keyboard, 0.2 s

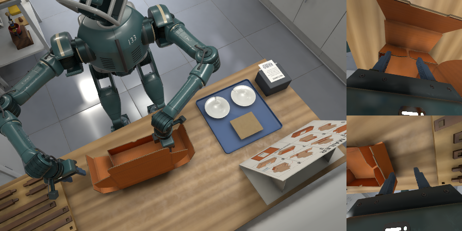R -407 1012 262, 22 97 9, -90 24 -36, 51. L -62 1039 402, 0 100 0, 35 0 -94, 69. Base. Camera 1121, -3 89 46, 100 3 0

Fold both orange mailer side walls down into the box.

R> d6 f28 w2 i1 l2
